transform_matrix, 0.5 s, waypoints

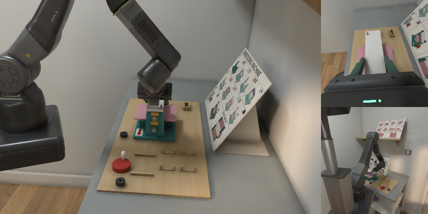R 503 -28 139, 30 67 -68, 91 -41 0, 57. Base. Camera 153 -971 600, 33 84 -44, 94 -35 3
matrix: 0.279 0.912 0.300 0.503 0.621 -0.410 0.669 -0.028 0.733 0.000 -0.680 0.139; gripper: 0.057
base: 0.000 0.000 0.000

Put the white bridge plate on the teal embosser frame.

matrix: 0.280 0.912 0.299 0.503 0.621 -0.410 0.668 -0.028 0.732 -0.001 -0.681 0.139; gripper: 0.069
